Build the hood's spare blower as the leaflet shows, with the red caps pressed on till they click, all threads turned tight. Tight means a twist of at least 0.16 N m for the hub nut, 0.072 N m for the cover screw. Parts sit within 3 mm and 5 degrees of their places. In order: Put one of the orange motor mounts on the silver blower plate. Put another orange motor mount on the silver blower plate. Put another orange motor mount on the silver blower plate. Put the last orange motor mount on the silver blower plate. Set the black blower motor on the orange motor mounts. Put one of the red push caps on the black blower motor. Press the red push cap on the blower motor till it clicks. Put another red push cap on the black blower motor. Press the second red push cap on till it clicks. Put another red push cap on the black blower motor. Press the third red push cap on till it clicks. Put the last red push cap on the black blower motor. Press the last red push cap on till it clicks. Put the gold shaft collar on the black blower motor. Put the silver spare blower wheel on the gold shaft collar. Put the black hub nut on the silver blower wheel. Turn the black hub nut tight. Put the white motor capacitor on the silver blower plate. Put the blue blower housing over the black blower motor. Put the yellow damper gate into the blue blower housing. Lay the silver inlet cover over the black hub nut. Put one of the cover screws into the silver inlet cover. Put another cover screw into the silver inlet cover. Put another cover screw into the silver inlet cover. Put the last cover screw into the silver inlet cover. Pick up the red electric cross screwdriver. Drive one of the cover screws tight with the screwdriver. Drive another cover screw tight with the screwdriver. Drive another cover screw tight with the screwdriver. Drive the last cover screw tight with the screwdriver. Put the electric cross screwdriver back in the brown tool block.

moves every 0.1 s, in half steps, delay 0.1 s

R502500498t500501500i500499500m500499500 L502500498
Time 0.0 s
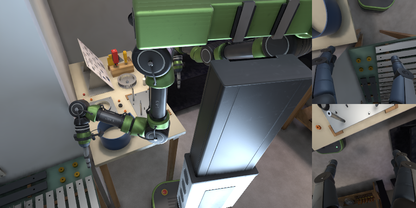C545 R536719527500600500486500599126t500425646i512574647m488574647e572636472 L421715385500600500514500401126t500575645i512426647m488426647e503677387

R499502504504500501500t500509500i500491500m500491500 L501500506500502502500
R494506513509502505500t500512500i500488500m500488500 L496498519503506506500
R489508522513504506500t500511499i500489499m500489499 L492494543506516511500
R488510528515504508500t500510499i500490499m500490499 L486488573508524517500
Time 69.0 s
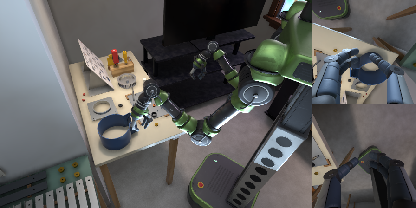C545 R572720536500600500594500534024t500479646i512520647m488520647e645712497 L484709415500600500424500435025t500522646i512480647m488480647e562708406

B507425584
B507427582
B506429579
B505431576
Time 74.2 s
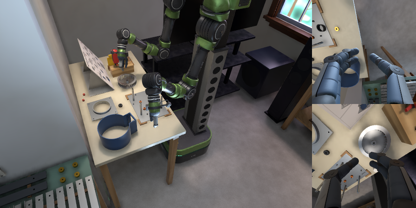C545 R442720563500600500521500598024t500479646i512520647m488520647e513713605 L498709425500600500516500401025t500522646i512480647m488480647e547708487

R483464551498512502500t500481500i500519500m500519500
R471446572496518503500t500480500i500520500m500520500
R457430587495524507500
R446422590493526509500
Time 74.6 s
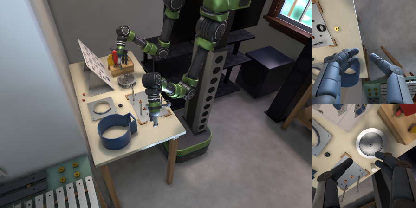C545 R439716569499600499526501597058t500462646i512537647m488537647e511712606 L498709425500600500516500401025t500522646i512480647m488480647e547708487

R442418591491528511500
R440416591490528513500
R440416597490530513500
R439420603491530511500
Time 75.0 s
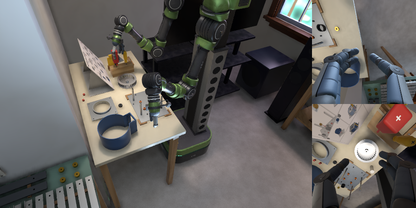C545 R430703583494600495539507592071t500455646i512543647m488543647e502710608 L498709425500600500516500401025t500522646i512480647m488480647e547708487

R443434617493530509500
R446456626497530506500
R456490635500528502500
R466520638506526497500
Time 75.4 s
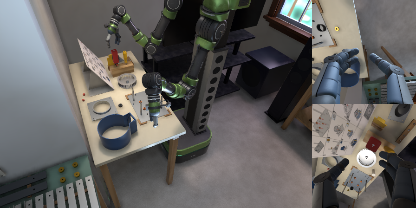C545 R420692600487599492553514584071t500455646i512543647m488543647e492706615 L498709425500600500516500401025t500522646i512480647m488480647e547708487

R478552634507522493500
R489576627509520489500
R496594618508516487500
R501602613508516485500
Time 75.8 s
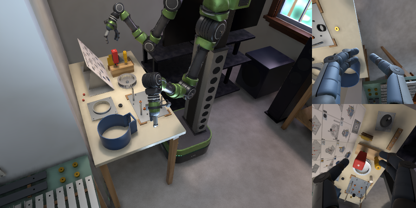C545 R415697621490599496564510576071t500455646i512543647m488543647e492705622 L498709425500600500516500401025t500522646i512480647m488480647e547708487

R499606609506514485500
R494608608504516487500
R488608607503518492500
R482608605501520496500
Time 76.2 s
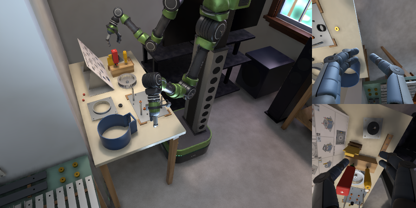C545 R415713639498600499571502571071t500455646i512543647m488543647e496706625 L498709425500600500516500401025t500522646i512480647m488480647e547708487

R480606593502518498500
R480600577500516500500
R487584552
R494564529
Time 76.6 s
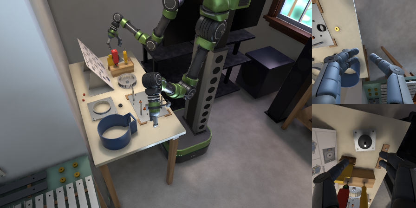C545 R412730654500600500577500564071t500455646i512543647m488543647e497706629 L498709425500600500516500401025t500522646i512480647m488480647e547708487

R500540512502504502500
hold
hold
R502502500500500500500
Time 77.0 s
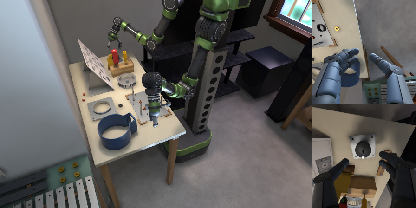C545 R411738658500600500579500561071t500455646i512543647m488543647e498707629 L498709425500600500516500401025t500522646i512480647m488480647e547708487

hold
hold
hold
R500510498
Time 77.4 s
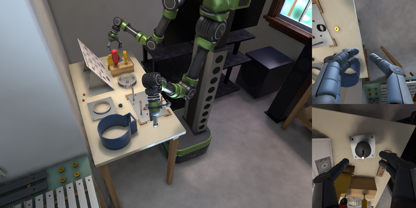C545 R411738658500600500579500561071t500455646i512543647m488543647e498707629 L498709425500600500516500401025t500522646i512480647m488480647e547708487

R500522498
R500542498
R500556498500498500500
R498566498
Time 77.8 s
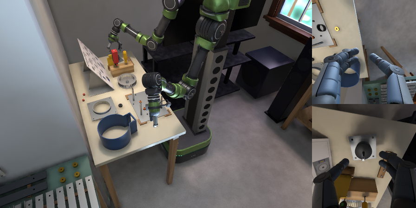C545 R410742658500600500579500561071t500455646i512543647m488543647e498707629 L498709425500600500516500401025t500522646i512480647m488480647e547708487

R498568498
R500562498
R500556498
R502546500
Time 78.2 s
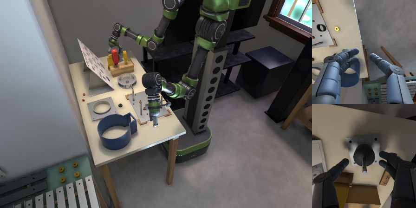C545 R410752657501600500579500562071t500455646i512543647m488543647e499707628 L498709425500600500516500401025t500522646i512480647m488480647e547708487

R502536500
R502524500
hold
hold
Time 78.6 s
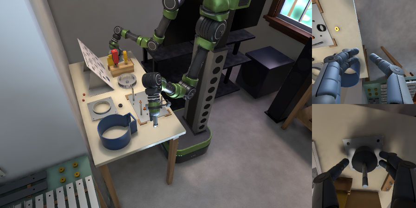C545 R410758657500600500579500562071t500455646i512543647m488543647e500708628 L498709425500600500516500401025t500522646i512480647m488480647e547708487

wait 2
Rt500504500i500496500m500496500
Ri500495500m500495500
Rt500505500i500495500m500495500
Rt500505500i500495500m500495500
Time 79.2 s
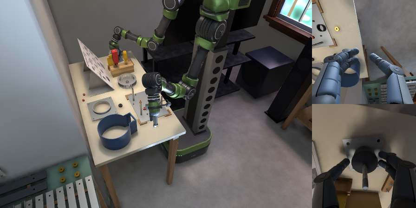C545 R410758657500600500579500562066t500458646i512541647m488541647e500708628 L498709425500600500516500401025t500522646i512480647m488480647e547708487

Rt500505500i500495500m500495500
Rt500505500i500495500m500495500
Rt500505500i500495500m500495500
Rt500505500i500499500m500499500
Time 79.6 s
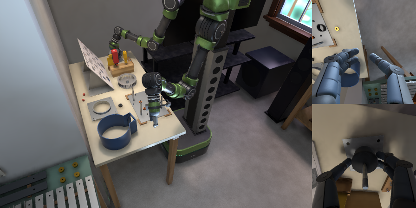C545 R410758657500600500579500562055t500463646i512535647m488536647e500708628 L498709425500600500516500401025t500522646i512480647m488480647e547708487

Rt500506499i500495499m500495499
Rt500519495i500485497m500485497
Rt500531488i500474493m500474493
Rt500535486i500471492m500471492
Rt500535486i500470491m500470491
hold
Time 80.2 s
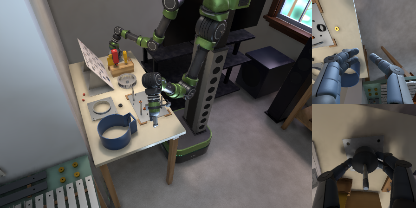C545 R410758657501600500579499562049t500468645i512534647m488534646e500708628 L498709425500600500516500401025t500522646i512480647m488480647e547708487

hold
hold
hold
R502496500
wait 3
R502484500
R504470499
R502448500
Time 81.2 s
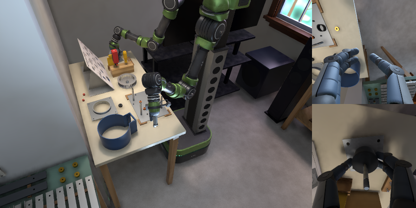C545 R410757657501600500579499562049t500468645i512534647m488534647e500708628 L498709425500600500516500401025t500522646i512480647m488480647e547708487

R502428500
R502398500
R502376500
R502358500
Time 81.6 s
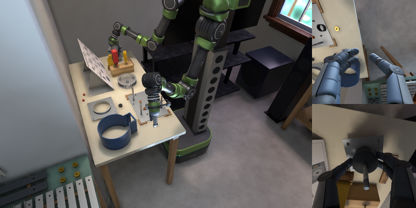C545 R410746657500600500579500562049t500468645i512534647m488534647e499707628 L498709425500600500516500401025t500522646i512480647m488480647e547708487

R502350500500500502500
R500346498
R497348496501500504500
R498350486501498506500
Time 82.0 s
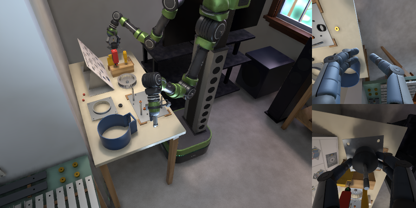C545 R409723657499600500579501562049t500468645i512534647m488534647e494705631 L498709425500600500516500401025t500522646i512480647m488480647e547708487

R500354470499496510500
R508370440498490512500
R518390411498486514500
R529422385498480514500
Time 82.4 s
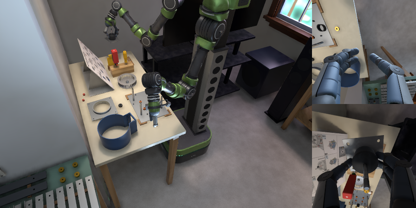C545 R409702652494600500577505564049t500468645i512534647m488534647e488701633 L498709425500600500516500401025t500522646i512480647m488480647e547708487

R539450370496476513500
R546472363495472511500
R550482360495470511500
R554488360495470509500
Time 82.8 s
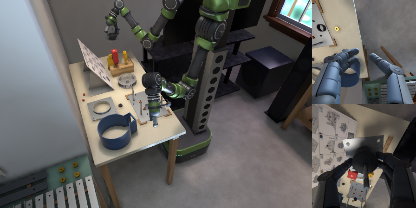C545 R414694632487599497567511573049t500468645i512534647m488534647e489703627 L498709425500600500516500401025t500522646i512480647m488480647e547708487

R556492359495470507500
R560492361495470505500
R560494363495470505500
R564494364494470503500
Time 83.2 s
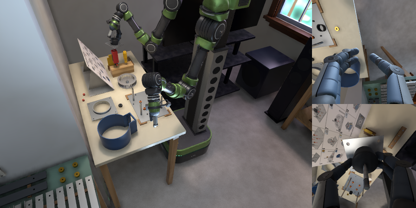C545 R423692610484598493554515583049t500468645i512534647m488534647e495707619 L498709425500600500516500401025t500522646i512480647m488480647e547708487

R567496366494468503500
R569496366496468501500
R573498367498468500500
R575498369498468498500
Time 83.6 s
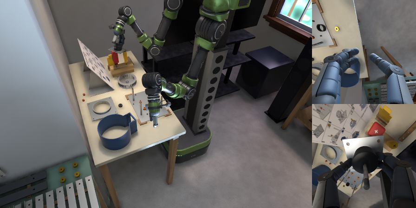C545 R433692589484598488539517590049t500468645i512534647m488534647e500709612 L498709425500600500516500401025t500522646i512480647m488480647e547708487

R578500372498466498500
R580500374499466496500
R580502374499464496500
R582502374501464496500
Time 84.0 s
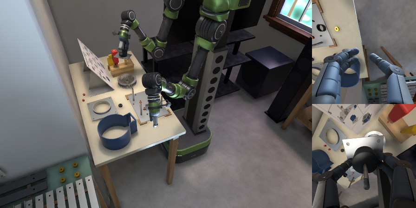C545 R444692568488598486523517596049t500468645i512534647m488534647e505711606 L498709425500600500516500401025t500522646i512480647m488480647e547708487

R584502376501464496500t500533487
R584504376504464497500
R586504377504464497500
R586504377506464497500
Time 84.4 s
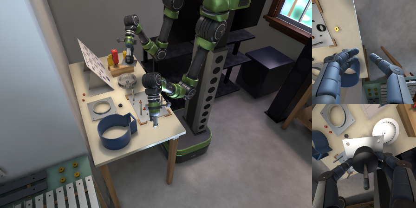C545 R457693549492599486504515599049t500468645i512534647m488534647e507711600 L498709425500600500516500401025t500522646i512480647m488480647e547708487

R586504377506462497500
R587506379508462497500
R587512379508462497500
R584532388510462497500
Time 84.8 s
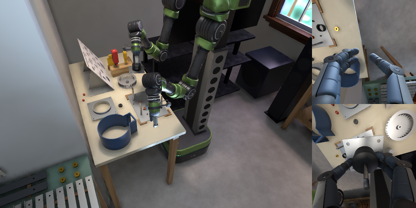C545 R471694529496599489484511598049t500468645i512534647m488534647e508709591 L498709425500600500516500401025t500522646i512480647m488480647e547708487

R579556399512462498500
R565588425512468498500
R550614449512474498500
R531634478510484499500
